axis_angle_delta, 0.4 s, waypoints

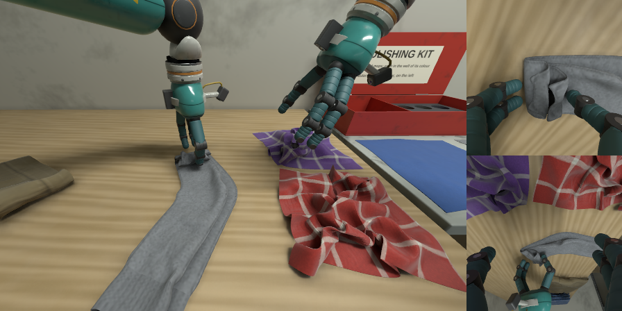R 484 -110 948, -1 47 -88, -100 0 1, 125, tips 0 -72 146, 12 71 146, -12 71 147. L 523 88 860, 5 4 -100, -89 -45 -6, 56, tips 0 37 146, 12 -36 147, -12 -35 147. Base. Head 0 33. Camera 197 0 1055, 84 0 -54, 0 -100 0

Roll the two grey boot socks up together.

right gripper: 12.5; thumb: 0.0 0.0 -0.1; index: 0.0 0.1 0.0; middle: 0.0 0.0 0.0
left position: 0.3 0.2 -0.4; rotation: -0.50 0.87 -0.01 4.9; gripper: 5.6; thumb: 0.0 0.0 0.0; index: 0.0 -0.1 0.0; middle: 0.0 -0.1 0.0
